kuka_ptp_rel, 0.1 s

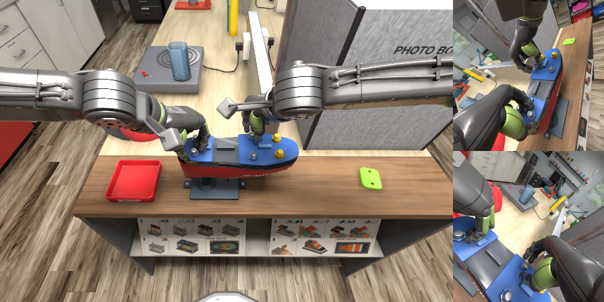R joints 108 34 -107 118 59 -66 81, 476 -64 1008, 4 1 -100, 97 22 4, 25, tips 15 27 124, 24 67 125, 6 67 125, -10 40 66, -21 39 59. L joints 112 45 -113 126 71 -46 49, 422 76 1008, 1 -2 -100, -75 66 -2, 24, tips 15 -27 124, 24 -66 126, 6 -66 125, -10 -41 65, -21 -39 58. Torso joints 427. Base. Head 0 50. Camera 100 0 1392, 64 0 -77, 0 -100 0

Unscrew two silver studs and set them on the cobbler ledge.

R: PTP_REL {A1 -0.36, A2 -2.69, A3 0.59, A4 -1.16, A5 0.77, A6 -5.33, A7 6.56}
R: GRIP(25.3)
L: PTP_REL {A1 -0.88, A2 0.62, A3 0.53, A4 -2.48, A5 8.92, A6 1.84, A7 -14.58}
L: GRIP(23.8)
